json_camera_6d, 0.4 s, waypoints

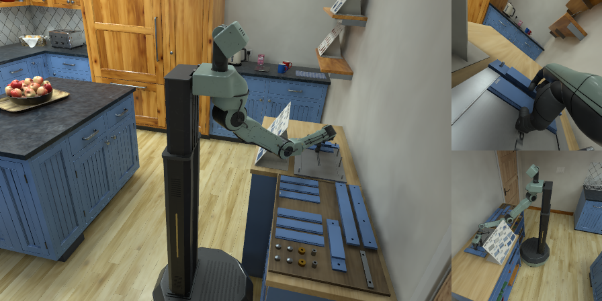R 581 -23 1972, 0 72 70, 22 -68 70, 30, tips 21 23 129, 22 90 131, 8 54 76, -13 52 68. Base. Camera 912, 6 -88 -48
{"arm": {"position": [0.581, -0.023, 1.972], "rotation": [-0.976, -0.152, 0.156, 0.218, -0.682, 0.698], "gripper": 0.030, "thumb": [0.021, 0.023, 0.129], "index": [0.022, 0.090, 0.131], "middle": [0.008, 0.054, 0.076], "ring": [-0.013, 0.052, 0.068]}, "base": [0.000, 0.000, 0.000]}

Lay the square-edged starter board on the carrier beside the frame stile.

{"arm": {"position": [0.585, -0.030, 1.984], "rotation": [-0.976, -0.152, 0.157, 0.218, -0.685, 0.695], "gripper": 0.030, "thumb": [0.021, 0.024, 0.129], "index": [0.022, 0.089, 0.131], "middle": [0.008, 0.053, 0.076], "ring": [-0.013, 0.051, 0.068]}, "base": [0.000, 0.000, 0.000]}
